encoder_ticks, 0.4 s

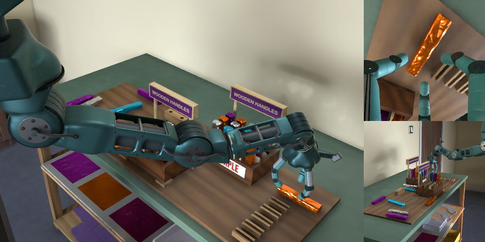R joints 4 65 36 24 -69 142, 726 -1 69, 0 0 -100, -85 -53 0, 63, tips 0 -40 152, 35 20 152, -34 20 152. Torso joints 562. Base. Camera 182 -732 834, 23 81 -55, 97 -26 2
2091,2790,2454,2319,1268,3662,63,0,-40,152,35,20,152,-34,20,152,562,0,0,2048

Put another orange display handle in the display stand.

2092,2788,2384,2340,1333,3624,63,0,-40,152,35,20,152,-35,20,152,562,0,0,2048
